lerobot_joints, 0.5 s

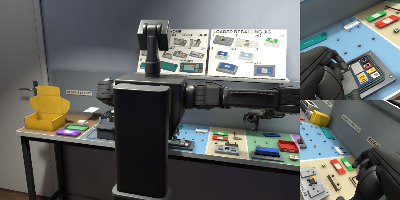R joints 70 107 -90 109 148 -38 -66, 384 -421 171, 14 31 -94, 81 51 29, 39, tips 13 4 96, 13 75 97, 5 37 62, -8 34 56, -18 33 50. L joints 69 24 -104 124 21 -74 118, 386 -58 66, -5 -37 -93, -100 4 4, 26, tips 13 -13 90, 13 -66 91, 5 -37 62, -8 -34 55, -18 -33 50. Torso joints 770. Base. Camera -1007 -287 667, 93 26 -26, 27 -96 0
{"right_j1.pos": 69.8, "right_j2.pos": 107.0, "right_j3.pos": -90.3, "right_j4.pos": 108.9, "right_j5.pos": 147.7, "right_j6.pos": -38.2, "right_j7.pos": -66.0, "right_grip.pos": 48, "right_thumb_x.pos": 12.7, "right_thumb_y.pos": 4.1, "right_thumb_z.pos": 96.3, "right_index_x.pos": 12.6, "right_index_y.pos": 74.8, "right_index_z.pos": 97.3, "right_middle_x.pos": 5.4, "right_middle_y.pos": 36.5, "right_middle_z.pos": 61.9, "right_ring_x.pos": -8.2, "right_ring_y.pos": 33.7, "right_ring_z.pos": 55.5, "right_little_x.pos": -17.7, "right_little_y.pos": 33.2, "right_little_z.pos": 50.2, "left_j1.pos": 68.9, "left_j2.pos": 24.1, "left_j3.pos": -103.7, "left_j4.pos": 123.6, "left_j5.pos": 21.2, "left_j6.pos": -74.4, "left_j7.pos": 117.7, "left_grip.pos": 32, "left_thumb_x.pos": 13.4, "left_thumb_y.pos": -12.9, "left_thumb_z.pos": 90.4, "left_index_x.pos": 13.4, "left_index_y.pos": -65.7, "left_index_z.pos": 91.4, "left_middle_x.pos": 5.3, "left_middle_y.pos": -36.8, "left_middle_z.pos": 62.0, "left_ring_x.pos": -8.5, "left_ring_y.pos": -33.8, "left_ring_z.pos": 55.4, "left_little_x.pos": -18.0, "left_little_y.pos": -32.8, "left_little_z.pos": 50.1, "t1.pos": 769.8, "forward.pos": 0.0, "left.pos": 0.0, "turn_left.pos": 0.0}

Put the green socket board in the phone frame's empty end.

{"right_j1.pos": 69.8, "right_j2.pos": 107.0, "right_j3.pos": -90.4, "right_j4.pos": 108.7, "right_j5.pos": 147.8, "right_j6.pos": -38.3, "right_j7.pos": -66.1, "right_grip.pos": 49, "right_thumb_x.pos": 12.8, "right_thumb_y.pos": 3.6, "right_thumb_z.pos": 96.4, "right_index_x.pos": 12.5, "right_index_y.pos": 75.5, "right_index_z.pos": 97.1, "right_middle_x.pos": 5.5, "right_middle_y.pos": 36.5, "right_middle_z.pos": 62.0, "right_ring_x.pos": -8.3, "right_ring_y.pos": 33.7, "right_ring_z.pos": 54.8, "right_little_x.pos": -17.6, "right_little_y.pos": 33.2, "right_little_z.pos": 50.3, "left_j1.pos": 73.7, "left_j2.pos": 49.8, "left_j3.pos": -109.1, "left_j4.pos": 130.4, "left_j5.pos": 15.7, "left_j6.pos": -56.2, "left_j7.pos": 110.3, "left_grip.pos": 29, "left_thumb_x.pos": 13.4, "left_thumb_y.pos": -13.9, "left_thumb_z.pos": 90.4, "left_index_x.pos": 13.3, "left_index_y.pos": -65.3, "left_index_z.pos": 91.5, "left_middle_x.pos": 5.3, "left_middle_y.pos": -36.2, "left_middle_z.pos": 61.9, "left_ring_x.pos": -8.3, "left_ring_y.pos": -33.8, "left_ring_z.pos": 56.0, "left_little_x.pos": -17.0, "left_little_y.pos": -32.8, "left_little_z.pos": 50.1, "t1.pos": 769.8, "forward.pos": 0.1, "left.pos": 0.2, "turn_left.pos": 0.0}
